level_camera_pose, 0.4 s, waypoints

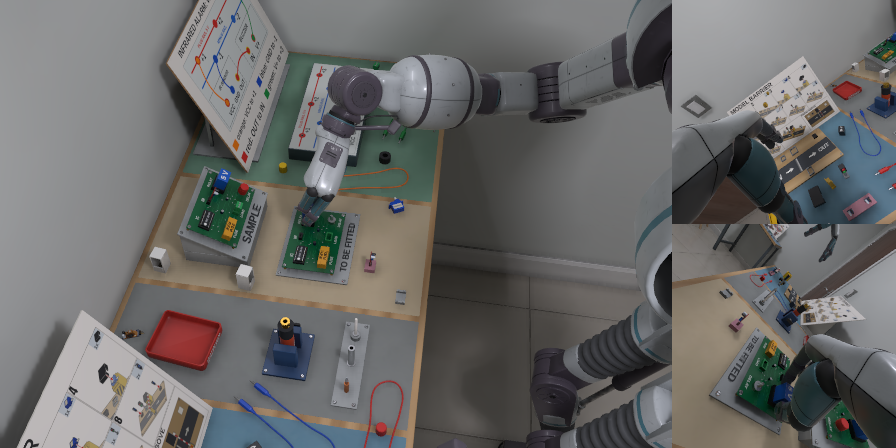R -53 1047 901, -34 94 1, -26 -8 -96, 12, tips 18 36 152, 23 82 154, 9 56 79. L -21 834 209, 0 100 0, 97 0 -23, 119, tips 21 13 152, 30 -130 154, 6 -130 154. Base. Camera 1091, 0 77 64, 100 0 0
R487762475466594501474492404012t500500500i500500500m500500500 L495708302500600500597500477119t500500500i500500500m500500500 B500500500

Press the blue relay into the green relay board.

R487758476466594501474492404013t500499500i500501500
